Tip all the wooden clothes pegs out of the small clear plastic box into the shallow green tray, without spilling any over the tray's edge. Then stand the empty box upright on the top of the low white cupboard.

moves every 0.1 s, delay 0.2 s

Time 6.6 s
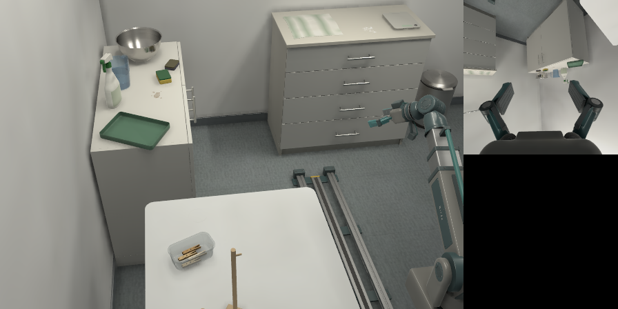C539 R639776643440559554432498427096e674752589

hold
R497501498501498499500
R493502496503496496500
R487505492505492493500
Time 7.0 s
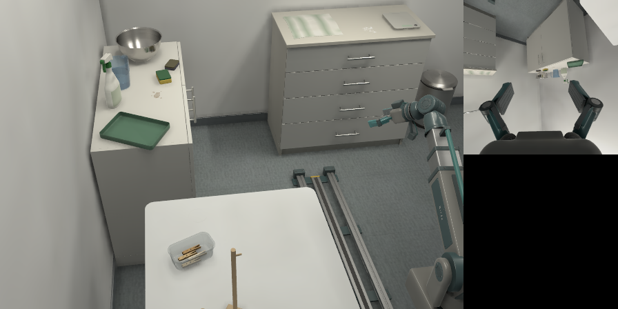C539 R639776643440559554432498426096e673752589

R481506489507489490500
R476508486509486488500
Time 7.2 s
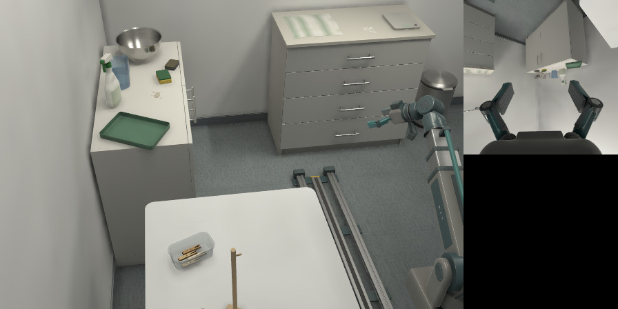C539 R637777642440559553435503424096e672752588

R473508485510485487500
R473509484510484486500
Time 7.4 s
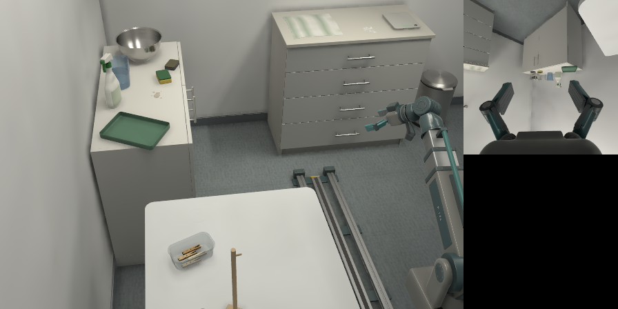C539 R633778640440561551443511419096e668752587

R472509484510484486500
R472509483510483487500
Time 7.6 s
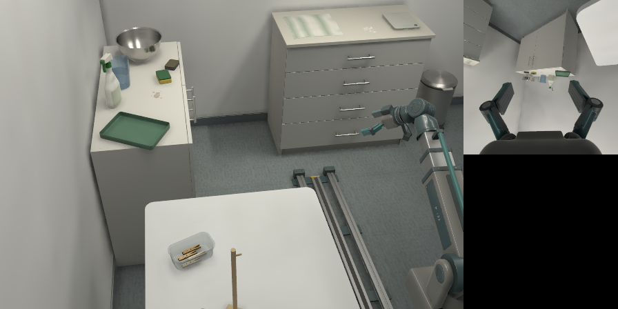C539 R628780637440563549452521415096e664753586

R472509483509483488500
R472509483509483488500
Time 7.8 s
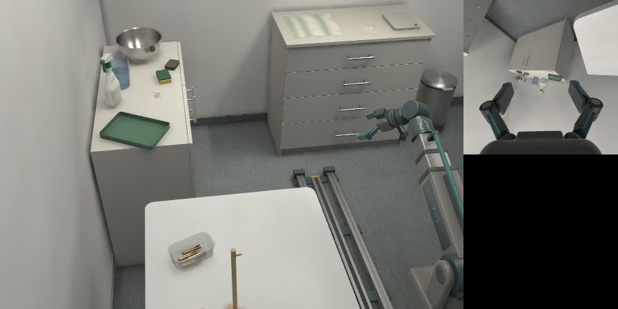C539 R621782633441566547467533412096e659753584

R471509483509483488500
R470509483510483488500
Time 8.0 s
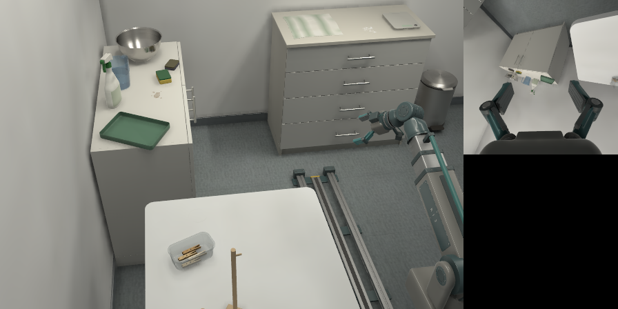C539 R616784630441568544479540411096e655754582

R470509483510483488500
R470509482509482489500
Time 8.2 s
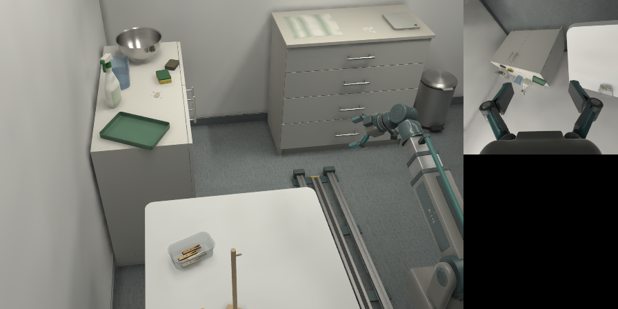C539 R612785628442569542489545411096e650754581

R470509482509482489500
R469509482509482489500
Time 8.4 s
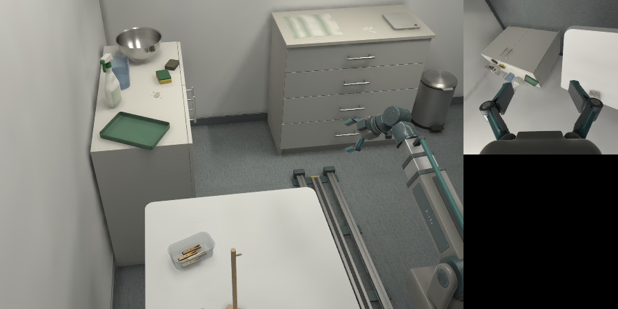C539 R605787624442572540506552415096e645755579

R469509482509482490500
R469509482509481490500
